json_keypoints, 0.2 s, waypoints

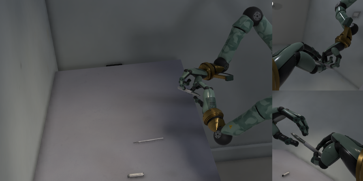R 505 -9 229, 58 58 -57, 63 12 77, 0, tips 14 29 90, 16 46 92, 5 37 53. L 469 38 246, 42 -88 -24, 17 33 -93, 22, tips 13 -22 105, 17 -57 106, 4 -57 105. Camera 686 1321 1022, -1 -87 -50, -100 6 -8
{"right": {"points": [435.5, -78.9, 297.3, 498.9, -10.1, 221.4, 511.7, -7.7, 237.0], "thumb": [14.2, 28.7, 89.9], "index": [15.9, 46.1, 91.6], "middle": [5.4, 37.0, 53.4]}, "left": {"points": [419.2, 143.6, 274.9, 473.0, 45.5, 226.7, 465.8, 31.5, 265.5], "thumb": [13.1, -22.2, 104.8], "index": [17.3, -56.5, 105.7], "middle": [3.5, -56.8, 105.5]}}

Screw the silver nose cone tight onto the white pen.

{"right": {"points": [435.4, -79.1, 297.2, 499.1, -10.4, 221.5, 511.7, -8.1, 236.9], "thumb": [15.0, 35.4, 86.9], "index": [17.1, 39.1, 87.4], "middle": [5.4, 37.0, 53.3]}, "left": {"points": [417.3, 143.8, 276.7, 455.8, 37.9, 230.4, 479.1, 39.3, 265.8], "thumb": [13.1, -22.2, 104.9], "index": [17.3, -56.0, 104.7], "middle": [3.9, -57.3, 105.9]}}
